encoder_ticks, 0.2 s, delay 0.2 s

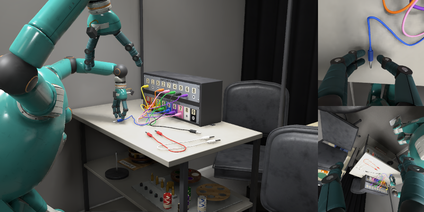R joints 107 129 -28 102 139 -115 -117, 280 -402 392, 25 25 -94, -83 55 -7, 126, tips 0 -75 146, 12 74 147, -12 74 147. L joints 81 93 -52 114 96 -87 152, 451 350 35, -3 0 -100, 34 -94 -1, 27, tips 0 22 146, 12 -21 147, -12 -22 147. Torso joints 366. Base. Camera 102 -1335 490, 31 92 -23, 95 -32 0
3265,3513,1729,3213,3633,739,722,126,0,-75,146,12,74,147,-12,74,147,2973,3111,1453,3344,3145,1063,3781,27,0,22,146,12,-21,147,-12,-22,147,366,0,0,2048

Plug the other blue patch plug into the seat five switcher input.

3265,3513,1729,3213,3633,739,722,126,0,-75,146,12,74,147,-12,74,147,2952,3103,1444,3343,3124,1087,3780,27,0,22,145,12,-20,147,-12,-22,147,366,0,0,2048
